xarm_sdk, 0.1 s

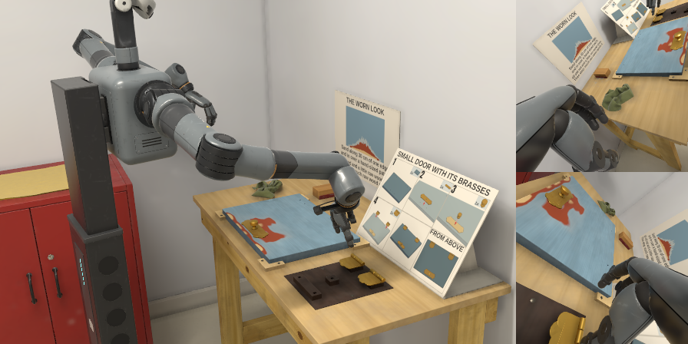R 465 -462 94, 23 -5 -97, 37 93 4, 50, tips 17 1 123, 28 91 125, 6 44 75, -13 40 67. L 429 392 246, -6 -5 -100, -69 73 0, 41, tips 17 -18 123, 26 -75 125, 6 -75 125, -15 -75 121. Camera -452 -1630 803, 46 83 -33, 86 -50 -5
right.set_servo_cartesian([465.3, -461.8, 94.4, 177.7, 13.1, 157.9])
right.set_gripper_position(439)
right.move_thumb(16.8, 1.4, 123.4)
right.move_index(27.6, 91.2, 125.5)
right.move_middle(5.6, 43.9, 74.8)
right.move_ring(-13.1, 40.3, 66.8)
left.set_servo_cartesian([428.7, 391.5, 246.0, 179.9, -4.5, -136.5])
left.set_gripper_position(359)
left.move_thumb(17.0, -18.2, 123.4)
left.move_index(26.1, -75.1, 124.6)
left.move_middle(5.6, -75.4, 124.6)
left.move_ring(-15.1, -75.0, 121.2)

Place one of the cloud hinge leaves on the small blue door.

right.set_servo_cartesian([468.7, -525.3, 88.3, 178.6, 13.8, 162.6])
right.set_gripper_position(442)
right.move_thumb(16.3, 1.5, 123.6)
right.move_index(27.6, 91.4, 125.5)
right.move_middle(5.6, 43.9, 75.0)
right.move_ring(-13.2, 40.4, 67.2)
left.set_servo_cartesian([429.2, 391.8, 245.6, 179.9, -4.5, -136.5])
left.set_gripper_position(358)
left.move_thumb(16.9, -18.3, 123.5)
left.move_index(25.8, -75.1, 124.6)
left.move_middle(5.6, -75.3, 124.6)
left.move_ring(-15.3, -74.8, 121.1)
